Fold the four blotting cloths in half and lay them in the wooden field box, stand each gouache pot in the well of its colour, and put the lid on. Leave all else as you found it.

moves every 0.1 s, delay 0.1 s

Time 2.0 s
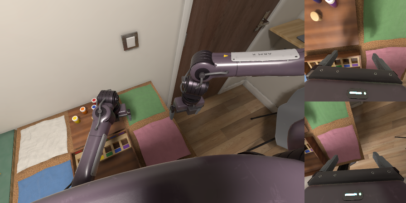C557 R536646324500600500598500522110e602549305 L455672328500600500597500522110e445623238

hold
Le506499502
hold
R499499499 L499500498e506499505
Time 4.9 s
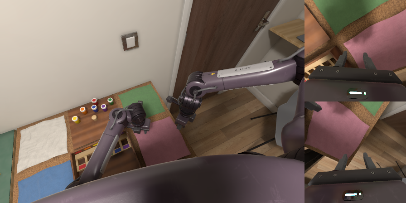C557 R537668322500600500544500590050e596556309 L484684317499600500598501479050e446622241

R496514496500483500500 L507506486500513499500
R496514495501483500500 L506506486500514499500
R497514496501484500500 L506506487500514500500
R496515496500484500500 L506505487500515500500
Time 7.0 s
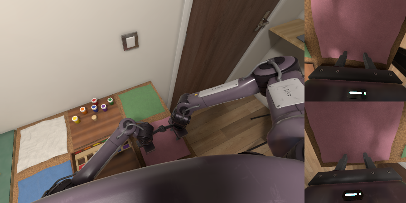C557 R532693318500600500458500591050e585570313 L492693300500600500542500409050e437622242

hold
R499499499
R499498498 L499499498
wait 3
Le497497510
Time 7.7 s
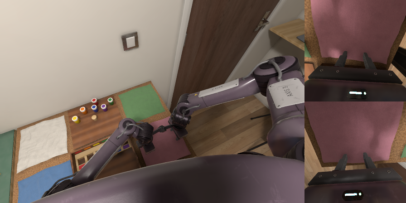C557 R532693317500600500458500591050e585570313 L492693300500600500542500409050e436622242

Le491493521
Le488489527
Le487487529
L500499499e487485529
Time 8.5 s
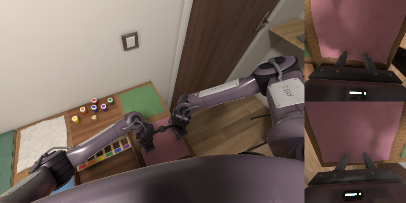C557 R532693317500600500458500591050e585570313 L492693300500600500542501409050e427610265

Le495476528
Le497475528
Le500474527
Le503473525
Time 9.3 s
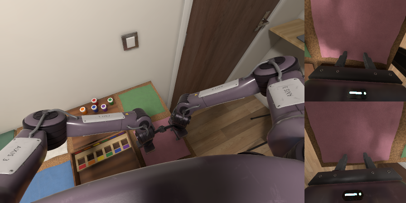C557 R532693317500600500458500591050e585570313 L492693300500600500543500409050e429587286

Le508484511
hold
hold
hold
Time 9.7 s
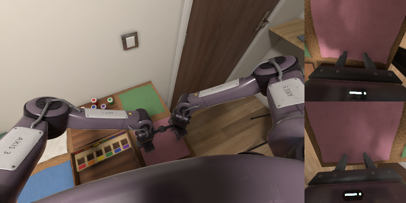C557 R532693317500600500458500591050e585570313 L492693300500600500542500409050e431582289

R499501499 L499501499
R499503499 L500503500
R500507498501500500500 L500507499
R500510498 L500510499
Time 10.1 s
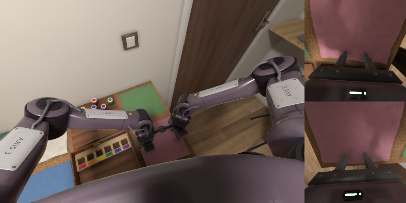C557 R532695317500600500458500591050e584571312 L492695300500600500542500409050e431583289

R500510499 L499511499
R500509499 L499510499
R500507498e500510496 L500507499
R499504499e502509495 L500504499
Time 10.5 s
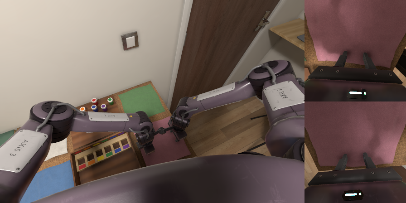C557 R532699317500600500457500591050e583573312 L492699300500600500542500409050e432585288

R500502499
hold
hold
R500501499500500500497 L500501499500500499497
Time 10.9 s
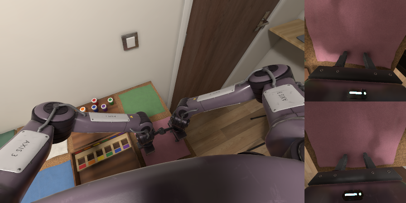C557 R532700317500600500458500591050e584576311 L492700300500600500542500409050e433586288

hold
L500501499500500500500
hold
R500501499500500500497
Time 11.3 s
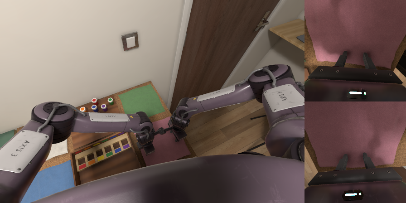C557 R532700317500600500458500591048e584576311 L492700300500600500542500409048e433586288

L499501499500500500497
R500501499501500500497
L499501499500500500497
R500501499500500500497
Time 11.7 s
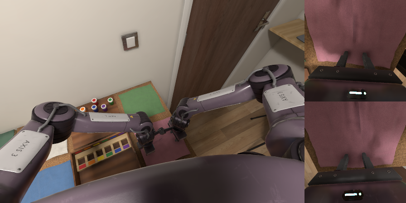C557 R532700317500600501458499591043e584576311 L492700300500600500542500409043e433586288

L499501499500500499497
R500501500500500500497
L499501498500500500497
R500501499501500500497
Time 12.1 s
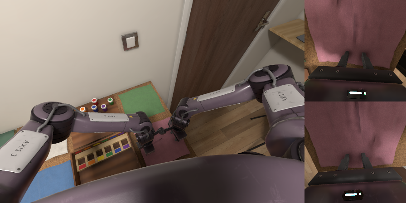C557 R532700317500600500457500591038e584576311 L492700301500600500542500409039e433586288

L500501498500500500497
R500501499500500500497
L499501498500500500497
R499501500500500500497
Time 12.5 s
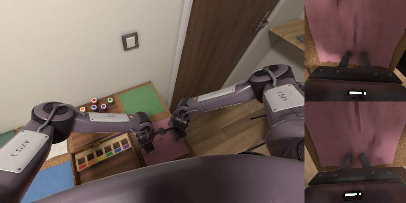C557 R532700317500600500457500590033e584576311 L492700300500600500542500409034e433586288

L499501499500500500497
R500501499501500500497
L499501499500500500497
R500501499500500500497
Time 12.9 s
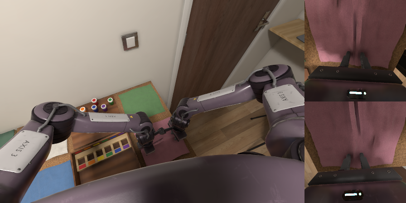C557 R532700317500600501457499590028e584576311 L492700300500600500542500409029e433586288

L499501499500500500497
R499501500500500500497
L499501499500500500497
R500501500501500500497
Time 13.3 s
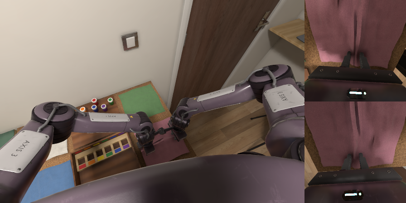C557 R532700317500600500457500590023e584576311 L492700300500600500542500409025e433586288

L499501499500500500497
R500501499500500500497
L499501499500500500497
R500501500500500500497
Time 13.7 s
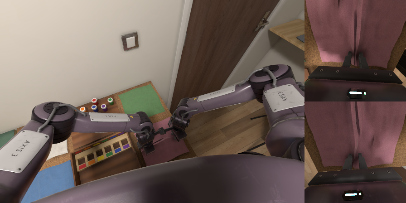C557 R532700317500600500457500590019e584576311 L492700300500600500542500409020e433586288

L499501499500500500497
R500501499501500500497
L499501499500500500497
R500501499500500500497
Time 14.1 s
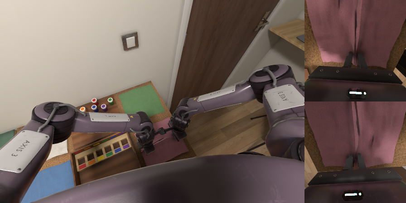C557 R532700317500600501457499590014e584576311 L492700300500600500542500409015e433586288

L499501499500500500497
R499501500500500500497
L499501499500500500497
R499501500500501500497
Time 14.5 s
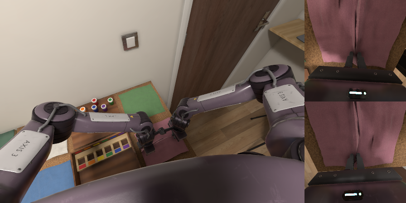C557 R532700317500600500457500590008e584576311 L492700300500600500542500409010e433586288

L499501498500500499497
R500501499
L498501499500500500497
hold
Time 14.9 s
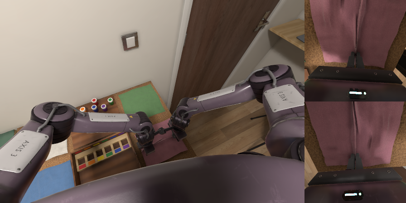C557 R532700317500600500458500591002e584576311 L492700300501600500542500409003e433586288

hold
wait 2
R500498499 L498498499
R500493499 L498493499
R500484500 L499485499
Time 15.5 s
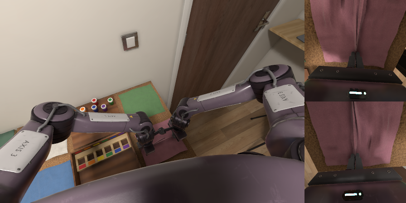C557 R532699317499600500458500591002e585575311 L492699300500600500542500409003e432585288

R500477500501500499500 L499478498
R500474500 L499474498
R500473499 L498473498e495485506
R500473500 L498473498e496483507
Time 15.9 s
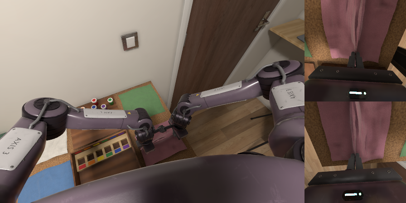C557 R532689317500600501458499591002e589569311 L492689300501600500542500409003e429580290

R500473500 L499474498500499501500e496486505
R500473499 L499474498
R500474499 L499473498
R500474498 L499474497
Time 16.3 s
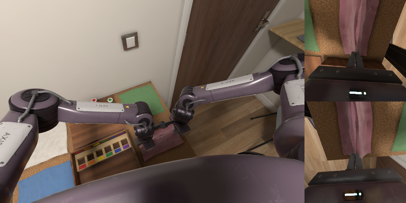C557 R532678317500600501458499591002e593564310 L492678300500600500543500410003e426574292

R501473498e504485500 L499474496
R501474497 L500474495
R502474496 L501474495e500480506
R502474496 L501474494e502474507
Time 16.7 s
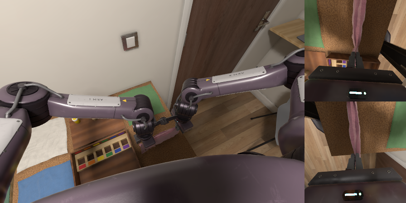C557 R533666317500600501458499591002e596558309 L492666298500600500543500410003e425567293

R502476496 L501476493e503474506
R501483497 L501483495e505478505
R500490498 L500490496e503486503
R500495498 Le500494501
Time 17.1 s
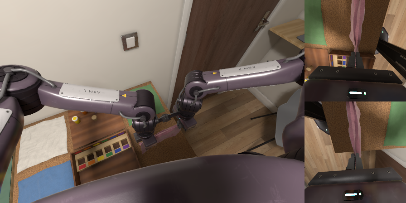C557 R533657316500600501458499591002e598554307 L493657297500600501543501410003e426558296

L499499498
R500500499
L499500498
hold
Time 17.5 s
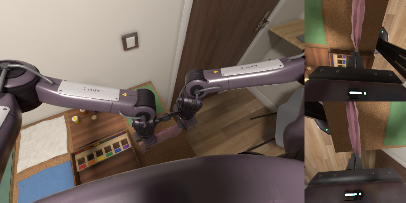C557 R533656315500600501458499591002e599554307 L493657297500600500543500410003e426558295

hold
hold
hold
hold
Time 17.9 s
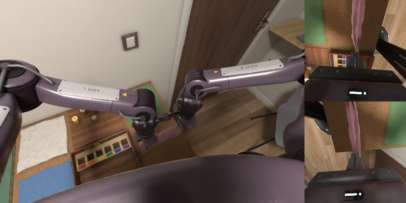C557 R533656315500600501458499591002e599554307 L493656297500600500543500410003e426558296

hold
hold
hold
hold
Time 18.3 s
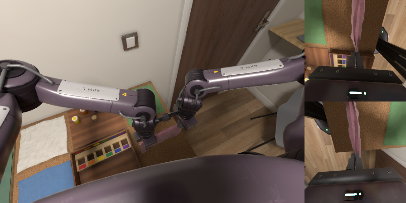C557 R533656315500600501458499591002e599554307 L493656297500600500543500410003e426558295

hold
hold
hold
hold
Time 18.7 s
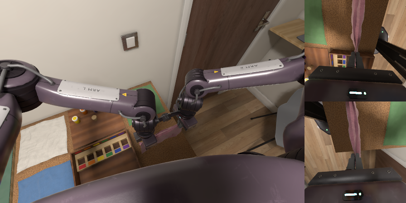C557 R533656315500600501458499591002e599554307 L493656297500600500543500410003e426558295

hold
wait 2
R496497497 L496498496
R491494494499499499500 L491494493499501500500
R483490490 L482490489
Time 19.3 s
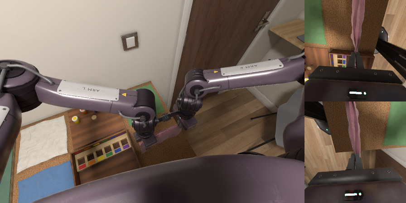C557 R532656315500600500458500591002e597554308 L492656296500600500543500410003e424557295

R475488486 L474488485
R469491483 L469491483
R467496482 L467496482
R466499483 L466499482e470495486
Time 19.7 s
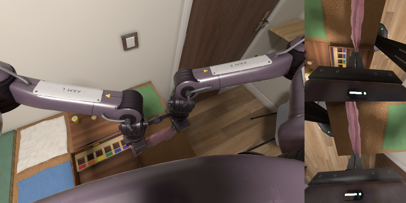C557 R521652309500600500457500590002e586555315 L481652290500600500542500409003e412555291

R466500483e462504515 L466500483e469494485
R466499482e457494515 L466499483e468493482
R466499482e456492513 L466499482
R466500482e458499509 L465499482
